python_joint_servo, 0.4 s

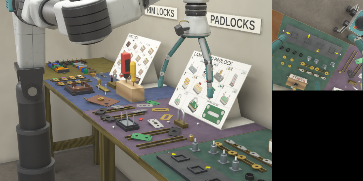R joints 73 86 -60 122 95 -101 -54, 417 -471 309, 0 1 -100, 0 100 1, 175, tips 0 -96 200, 83 48 200, -83 48 200. Torso joints 496. Base. Camera -154 -1556 628, 33 91 -26, 94 -34 -1
arm.servo_j([1.266, 1.504, -1.052, 2.134, 1.663, -1.765, -0.937])
arm.gripper.move(0.175)
arm.move_thumb(0.000, -0.096, 0.200)
arm.move_index(0.083, 0.048, 0.200)
arm.move_middle(-0.083, 0.048, 0.200)
torso.move(0.496)
base.move(0.000, 0.000, 0.000)

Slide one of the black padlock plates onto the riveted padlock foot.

arm.servo_j([1.273, 1.489, -1.047, 2.153, 1.663, -1.780, -0.906])
base.move(-0.009, 0.080, 0.000)
